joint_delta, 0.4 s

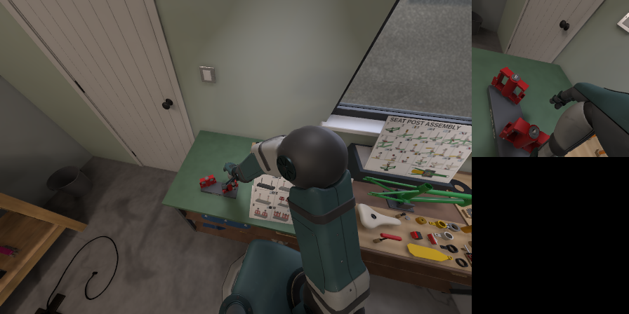R joints -51 32 123 -13 4, 369 406 152, -3 3 -100, 68 74 1, 96, tips 16 -11 123, 23 106 124, 6 105 126. Torso joints 713. Base. Head 25 52. Camera 8 205 858, 56 26 -79, 42 -91 0

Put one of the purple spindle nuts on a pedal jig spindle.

R537509441569485475t500517501i500484501m500482500 B500500500
